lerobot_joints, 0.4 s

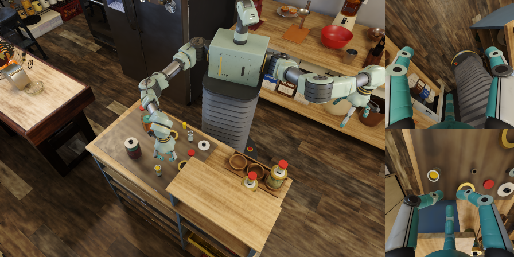R joints 83 25 -73 70 123 -125 -46, 608 -178 164, 1 0 -100, -68 73 0, 30, tips 0 -23 146, 21 12 146, -20 11 146. L joints 115 21 77 114 -82 -101 60, 163 587 281, 0 0 -100, 96 -27 0, 142, tips 0 82 147, 71 -41 147, -71 -41 147. Torso joints 384. Base. Camera 1181 175 1221, -58 -22 -79, -34 94 -1
{"right_j1.pos": 83.1, "right_j2.pos": 25.1, "right_j3.pos": -73.1, "right_j4.pos": 70.3, "right_j5.pos": 122.8, "right_j6.pos": -125.0, "right_j7.pos": -45.8, "right_grip.pos": 21, "right_thumb_x.pos": 0.0, "right_thumb_y.pos": -22.8, "right_thumb_z.pos": 146.0, "right_index_x.pos": 20.6, "right_index_y.pos": 11.8, "right_index_z.pos": 146.4, "right_middle_x.pos": -20.0, "right_middle_y.pos": 11.2, "right_middle_z.pos": 146.1, "left_j1.pos": 115.4, "left_j2.pos": 20.5, "left_j3.pos": 76.8, "left_j4.pos": 113.7, "left_j5.pos": -81.7, "left_j6.pos": -101.2, "left_j7.pos": 60.1, "left_grip.pos": 100, "left_thumb_x.pos": 0.0, "left_thumb_y.pos": 82.0, "left_thumb_z.pos": 146.6, "left_index_x.pos": 71.1, "left_index_y.pos": -41.0, "left_index_z.pos": 146.5, "left_middle_x.pos": -71.1, "left_middle_y.pos": -41.0, "left_middle_z.pos": 146.5, "t1.pos": 383.8, "forward.pos": 0.0, "left.pos": 0.0, "turn_left.pos": 0.0}

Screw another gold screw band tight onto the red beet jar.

{"right_j1.pos": 82.7, "right_j2.pos": 23.2, "right_j3.pos": -74.5, "right_j4.pos": 81.5, "right_j5.pos": 125.8, "right_j6.pos": -126.4, "right_j7.pos": -47.2, "right_grip.pos": 22, "right_thumb_x.pos": 0.0, "right_thumb_y.pos": -22.9, "right_thumb_z.pos": 146.0, "right_index_x.pos": 20.1, "right_index_y.pos": 11.3, "right_index_z.pos": 146.4, "right_middle_x.pos": -20.1, "right_middle_y.pos": 11.4, "right_middle_z.pos": 146.1, "left_j1.pos": 115.4, "left_j2.pos": 20.5, "left_j3.pos": 76.8, "left_j4.pos": 113.7, "left_j5.pos": -81.7, "left_j6.pos": -101.3, "left_j7.pos": 60.1, "left_grip.pos": 100, "left_thumb_x.pos": 0.0, "left_thumb_y.pos": 82.0, "left_thumb_z.pos": 146.6, "left_index_x.pos": 71.1, "left_index_y.pos": -41.1, "left_index_z.pos": 146.5, "left_middle_x.pos": -71.1, "left_middle_y.pos": -41.0, "left_middle_z.pos": 146.5, "t1.pos": 383.7, "forward.pos": -0.1, "left.pos": -0.2, "turn_left.pos": 0.0}
